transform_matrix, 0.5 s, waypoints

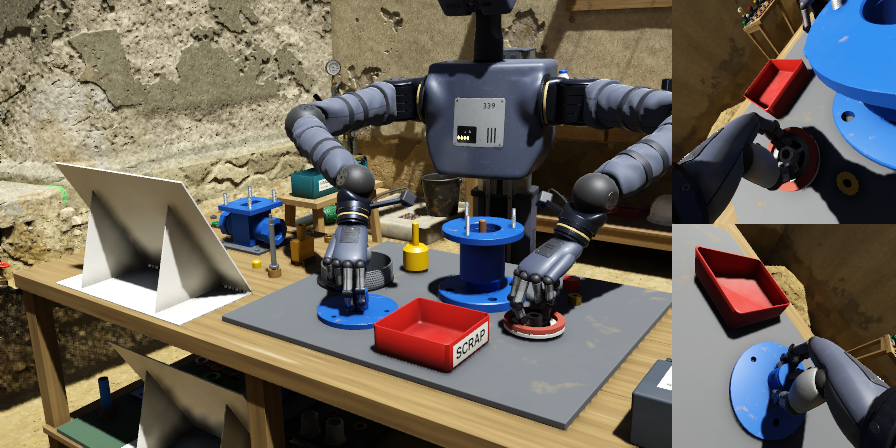R 684 -43 39, 0 0 -100, 95 30 1, 30, tips 14 24 124, 24 69 125, 5 70 126, -10 43 56, -22 42 51. L 634 267 40, 0 0 -100, -81 58 0, 28, tips 15 -26 124, 24 -69 125, 6 -69 125, -10 -43 56, -22 -41 51. Camera 1776 532 536, -84 -47 -27, -48 88 -5
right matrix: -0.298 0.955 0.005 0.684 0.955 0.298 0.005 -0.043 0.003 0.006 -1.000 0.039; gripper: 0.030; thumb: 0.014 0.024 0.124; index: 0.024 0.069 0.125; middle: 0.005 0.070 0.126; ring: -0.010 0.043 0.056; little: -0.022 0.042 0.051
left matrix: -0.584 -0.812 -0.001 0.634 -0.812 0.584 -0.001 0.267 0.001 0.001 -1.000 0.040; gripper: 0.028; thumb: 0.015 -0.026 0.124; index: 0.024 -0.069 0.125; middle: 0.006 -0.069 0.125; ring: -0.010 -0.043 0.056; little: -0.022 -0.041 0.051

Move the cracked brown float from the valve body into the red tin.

right matrix: -0.298 0.955 0.003 0.684 0.955 0.298 0.004 -0.043 0.003 0.004 -1.000 0.039; gripper: 0.015; thumb: 0.019 0.064 0.107; index: 0.021 0.049 0.118; middle: 0.005 0.048 0.116; little: -0.021 0.042 0.051
left matrix: -0.584 -0.812 -0.001 0.634 -0.812 0.584 -0.001 0.267 0.001 0.000 -1.000 0.050; gripper: 0.036; thumb: 0.015 -0.021 0.124; index: 0.024 -0.072 0.125; middle: 0.006 -0.073 0.125; ring: -0.010 -0.041 0.064; little: -0.022 -0.039 0.058
